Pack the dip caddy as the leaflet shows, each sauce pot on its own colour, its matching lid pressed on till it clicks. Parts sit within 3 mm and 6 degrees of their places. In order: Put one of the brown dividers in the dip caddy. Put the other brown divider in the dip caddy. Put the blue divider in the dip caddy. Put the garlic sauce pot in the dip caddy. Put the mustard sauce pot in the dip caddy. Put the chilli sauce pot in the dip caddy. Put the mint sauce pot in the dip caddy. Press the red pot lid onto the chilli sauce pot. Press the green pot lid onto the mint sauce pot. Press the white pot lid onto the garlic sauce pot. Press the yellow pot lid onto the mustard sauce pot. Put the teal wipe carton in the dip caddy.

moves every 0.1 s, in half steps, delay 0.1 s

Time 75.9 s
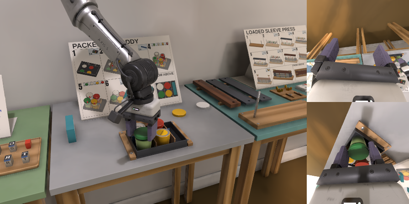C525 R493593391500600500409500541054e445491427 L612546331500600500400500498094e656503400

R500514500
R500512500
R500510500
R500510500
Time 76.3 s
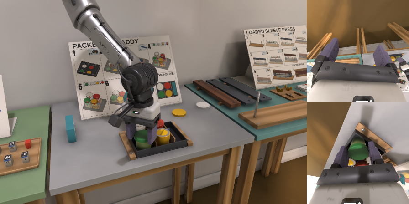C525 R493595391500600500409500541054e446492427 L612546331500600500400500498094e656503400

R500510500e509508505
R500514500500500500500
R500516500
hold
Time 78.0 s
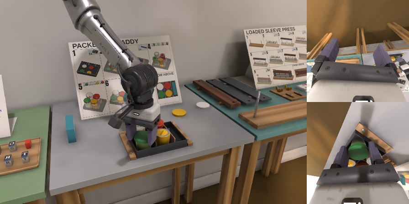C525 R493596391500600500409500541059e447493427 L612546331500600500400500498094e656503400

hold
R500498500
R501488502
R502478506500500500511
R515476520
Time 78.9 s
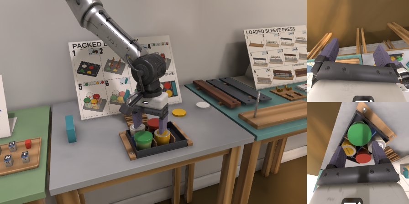C525 R501591401500600500409500541073e446492432 L612546331500600500400500498094e656503400

R580500598
R578500599
R579502601
R578502599e552520565
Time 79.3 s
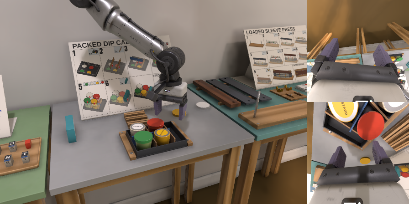C525 R517591421500600500409500541073e453497443 L612546331500600500400500498094e656503400

R580500598e557518565
R580500598e559514561
R577500597
R577500597
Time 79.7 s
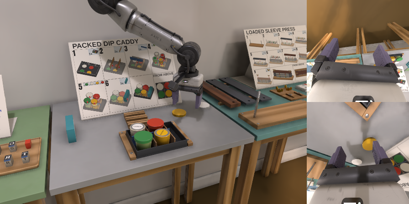C525 R533591442500600500409500541073e465500456 L612546331500600500400500498094e656503400

R577500597
R571502587
R558504573
R534512544
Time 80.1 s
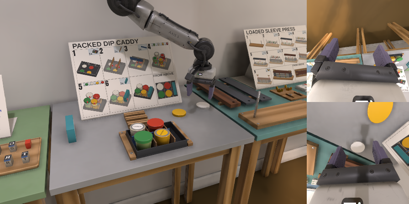C525 R548591461500600500409500541073e478502467 L612546331500600500400500498094e656503400

R516520521
R504522505
R500516500
R500508500
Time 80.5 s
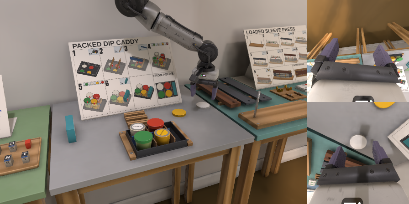C525 R552595465500600500409500541073e484503469 L612546331500600500400500498094e656503400

R499506498
hold
hold
hold
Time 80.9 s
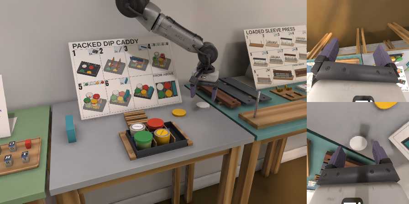C525 R552596465500600500409500541073e485503469 L612546331500600500400500498094e656503400

R500510500
R500522500
R502536499
R500544500
R500540500
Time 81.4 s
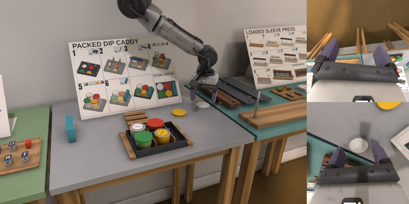C525 R552600465500600500409500541073e487504468 L612546331500600500400500498094e656503400

R500528500500500500460
R498514501500500500460
R498504501500500500460
R500500500500500500460
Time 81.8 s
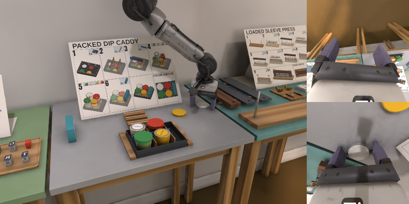C525 R552607465500600500409500541069e491506466 L612546331500600500400500498094e656503400

R500500500500500500460
R500500500500500500490
R500498500500500500490
R500488500500500500490
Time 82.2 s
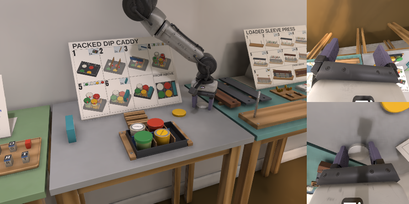C525 R552607465500600500409500541054e491506466 L612546331500600500400500498094e656503400

R500472500
R493446494500504500500
R483428486500512500500
R459432466500528500500
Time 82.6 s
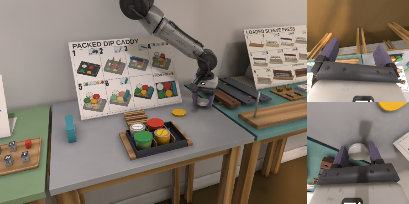C525 R551601465500600500409500542054e487504467 L612546331500600500400500498094e656503400

R437450445500544500500
R416474427500556500500
R408490420498562501500
R404500415498566501500
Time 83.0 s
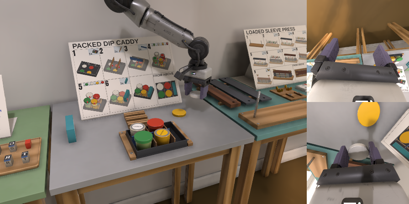C525 R540590455500600501424500565054e473499470 L612546331500600500400500498094e656503400

R405500417500566500500
R403500418500566500500
R403500418501566502500
R405500417500566500500e470486491
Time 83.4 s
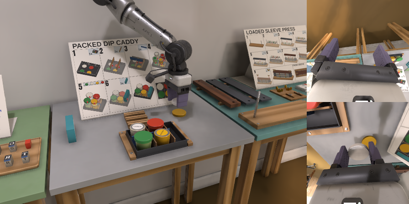C525 R520590438500600500462500593054e462494468 L612546331500600500400500498094e656503400

R407500416500564500500
R407500421498562501500
R412500423498560501500
R424500435500552500500
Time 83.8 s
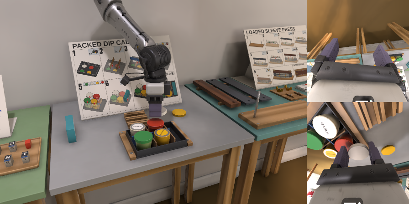C525 R501590421500600500508500600054e456491465 L612546331500600500400500498094e656503400

R440502448500542500500
R461504467501528502500
R479506481501516502500
R492508492
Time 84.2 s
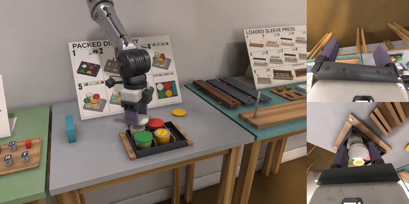C525 R488590409500600500539500592054e454491462 L612546331500600500400500498094e656503400

R497510497
R500510500
hold
R503504501
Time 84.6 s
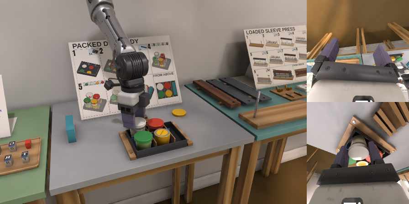C525 R486592408500600500541500591054e454492461 L612546331500600500400500498094e656503400

hold
R500500500
hold
hold
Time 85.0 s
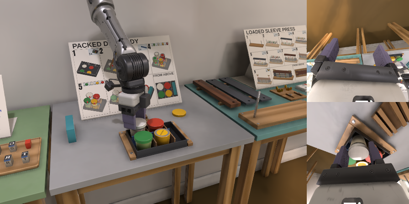C525 R487592408500600500541500591054e455492461 L612546331500600500400500498094e656503400

hold
R498504501
R497510499499500498500
R499514498
R500514500
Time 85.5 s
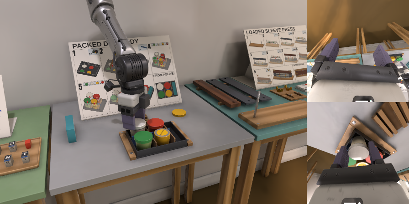C525 R486593408500600500541500591054e455493460 L612546331500600500400500498094e656503400

R501512502
R498510501
R499510498
R500510500
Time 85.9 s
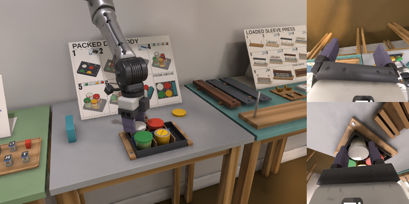C525 R486596408501600500541500591054e456494460 L612546331500600500400500498094e656503400

R500514500
R500518500
hold
R500514500
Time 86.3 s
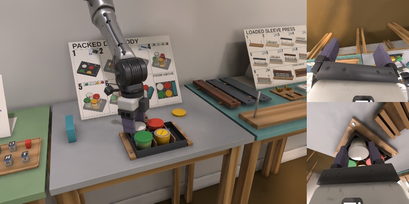C525 R486596408501600500541500591054e456494460 L612546331500600500400500498094e656503400

R500508500
R500502500
hold
hold
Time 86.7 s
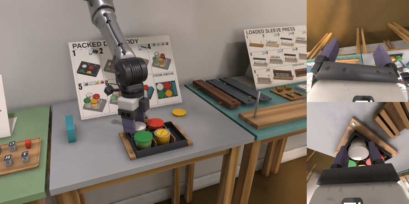C525 R486596408501600500541500591054e456494460 L612546331500600500400500498094e656503400

R500500500
hold
hold
hold
R500500500500500500510
R500500500500500500508
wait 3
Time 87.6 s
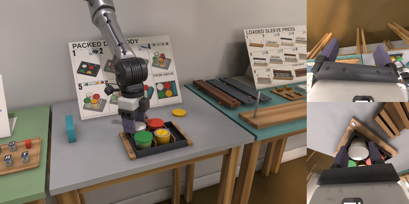C525 R486596408501600500541500591059e456494460 L612546331500600500400500498094e656503400

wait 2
R500490500
R501478502500500500511
R516476517
R536482537
